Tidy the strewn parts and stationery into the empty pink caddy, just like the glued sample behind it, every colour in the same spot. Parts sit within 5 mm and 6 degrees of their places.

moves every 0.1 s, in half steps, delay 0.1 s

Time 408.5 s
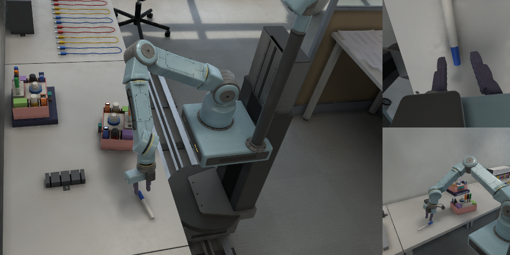C542 R510819502513596477413500451036e489726581

R500548488
R499532491e494526487
R497516495
R499506498
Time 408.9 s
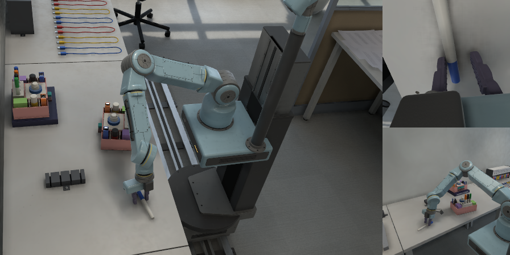C542 R510826500513596477413500451036e487732577

hold
R500500500
hold
R500498500500498500464
hold
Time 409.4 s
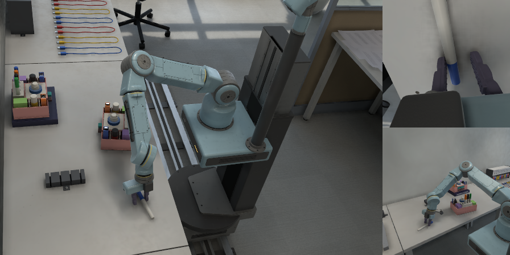C542 R510827500513596477413500451035e487732577

hold
hold
hold
hold
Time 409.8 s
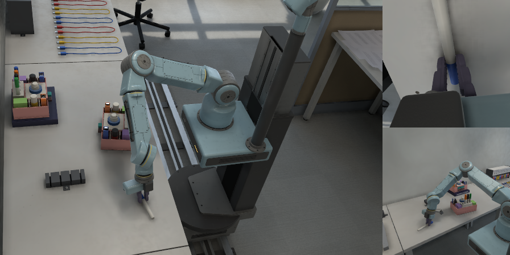C542 R510827500513596477413500450014e487732577

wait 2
R500486500
R498470504504500502500
R493454523516500511500
R486446546531498519500
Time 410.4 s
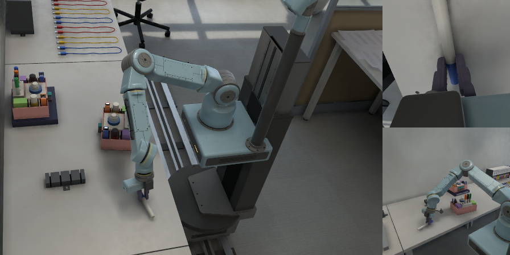C542 R510823500512597478413500450014e488730578

R479438572543498523500
R472436591547500527500e554416497
R469436602550500528500e557420497
R467436606551500529500e559426496
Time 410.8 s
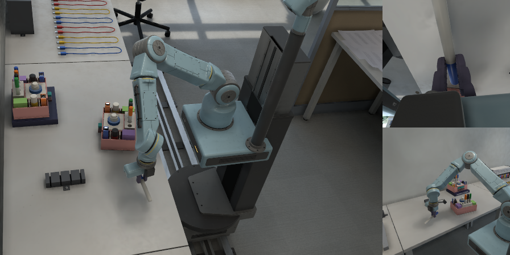C542 R504809517493599511414499449014e502708577

R469440604551498529500e560436493
R468440607551498529500e559446492
R467442610551500529500e554454492
R467442610553500528500e549462491
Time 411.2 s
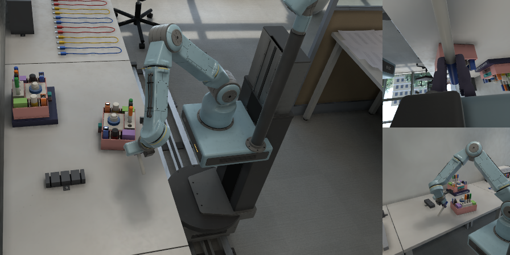C542 R498798537475588541414500449014e511698576

R468446607552500527500e541472491
R467446610551500529500e535478488
R468454607551498529500e523488483
R471464601550498528500e512502478
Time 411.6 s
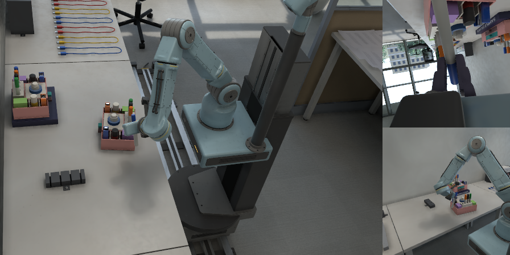C542 R490784564458555572414501449014e521690574

R479484572543500523500e498518471
R489500540529500517500
R493506516
R499502506506500501500
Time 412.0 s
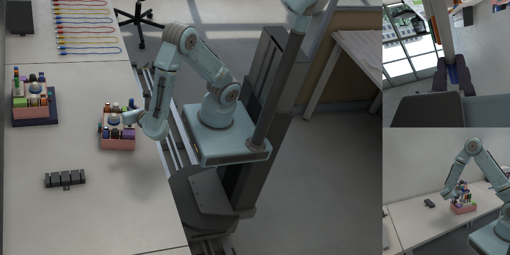C542 R486781577451527583414502449014e520694569

hold
hold
R500510500
R501518502
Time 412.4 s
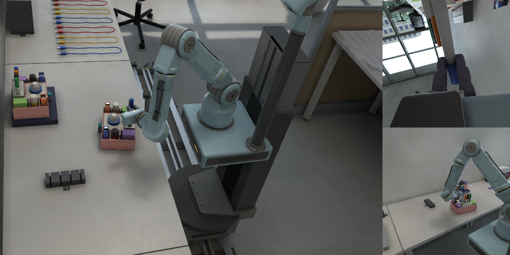C542 R486782577451526583414503449014e520695568

R500522500
R501520502498500501500
R500530500
R500540500
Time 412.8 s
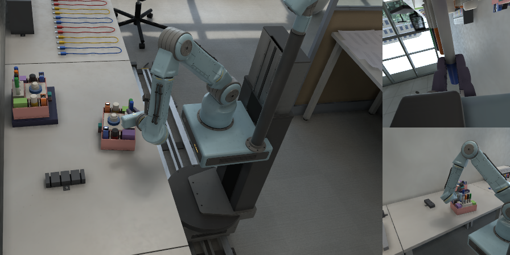C542 R486786578451526583414502449014e517698566

R499544498
R500542500
R500532500
R500520500
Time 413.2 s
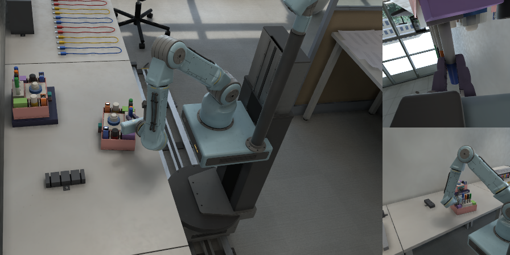C542 R486795578451526583414502449014e513704563

hold
R500502500
hold
hold
R500500500500500500510
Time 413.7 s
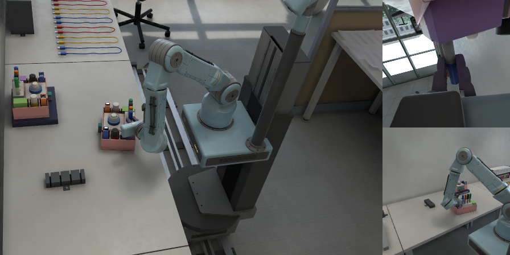C542 R486797578451526583414502449014e511706562

R500500500500500500507
hold
hold
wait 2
R511494484500500500540e504500495
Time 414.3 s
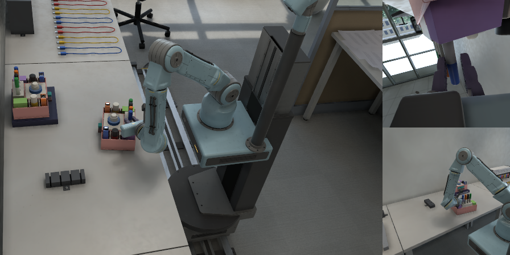C542 R486797578451526583414502449022e511706562

R523486465500500500540e515494486
R529470456500500500540e530482484
R530452453500500500540e543468490
R528434454500500500540e553456498
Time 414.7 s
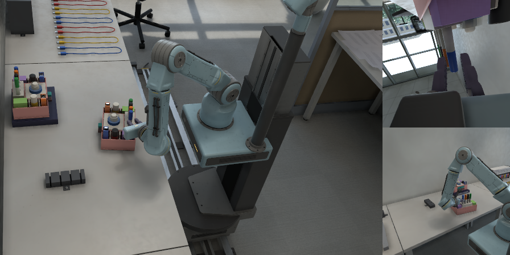C542 R491792570451526583414502449022e517702560

R525426456500500500540e556452503
R520438464500500500537
R512460478
R505480490
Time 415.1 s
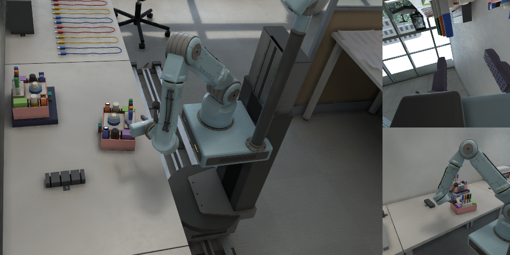C542 R496779561451526583414502449069e527694560

hold
hold
hold
R500500500
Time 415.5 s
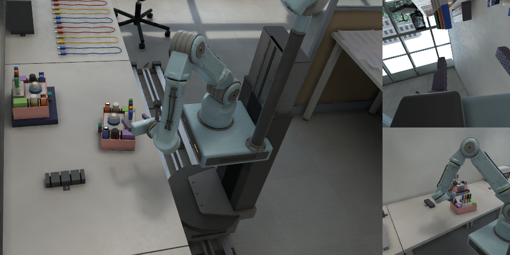C542 R496777561451526583414502449072e528694560

hold
hold
hold
hold
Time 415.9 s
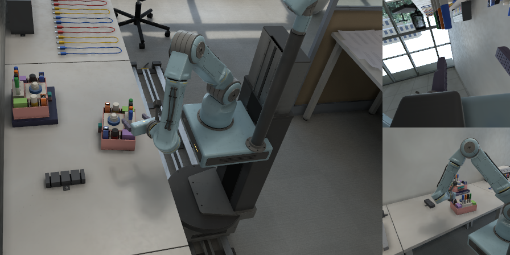C542 R496777561451526583414502449072e528694560

hold
hold
hold
hold
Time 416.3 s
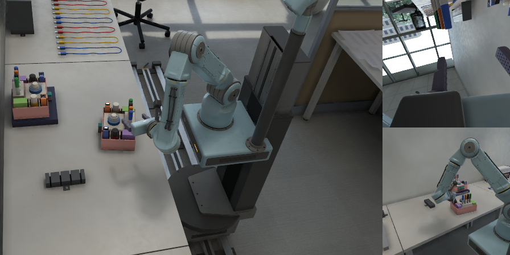C542 R496777561451526583414502449072e528694560

done
